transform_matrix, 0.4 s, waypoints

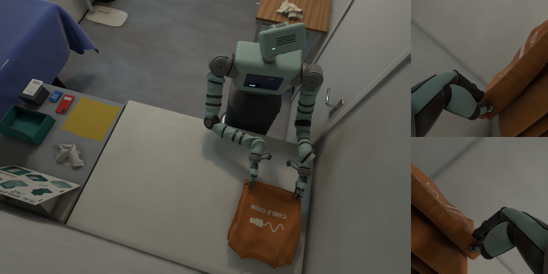R 600 10 100, 64 -8 -76, 76 -10 65, 1, tips 9 27 104, 18 39 104, 3 42 107. L 632 243 99, 65 -2 -76, -76 10 -64, 1, tips 17 -26 105, 18 -42 105, 3 -39 106. Base. Camera 931 -185 1315, -42 -6 -91, -15 99 1
right matrix: 0.127 0.758 0.640 0.600 0.992 -0.098 -0.082 0.010 0.001 0.645 -0.764 0.100; gripper: 0.001; thumb: 0.009 0.027 0.104; index: 0.018 0.039 0.104; middle: 0.003 0.042 0.107
left matrix: -0.089 -0.758 0.646 0.632 -0.995 0.103 -0.016 0.243 -0.054 -0.644 -0.763 0.099; gripper: 0.001; thumb: 0.017 -0.026 0.105; index: 0.018 -0.042 0.105; middle: 0.003 -0.039 0.106
base: 0.000 0.000 0.000

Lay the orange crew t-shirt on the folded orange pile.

right matrix: 0.127 0.759 0.638 0.590 0.992 -0.099 -0.081 0.010 0.002 0.643 -0.766 0.087; gripper: 0.000; thumb: 0.019 0.069 0.078; index: 0.013 0.012 0.085; middle: 0.005 0.024 0.096
left matrix: -0.088 -0.758 0.646 0.622 -0.995 0.102 -0.017 0.244 -0.053 -0.644 -0.763 0.086; gripper: 0.000; thumb: 0.019 -0.071 0.078; index: 0.013 -0.011 0.086; middle: 0.005 -0.024 0.095
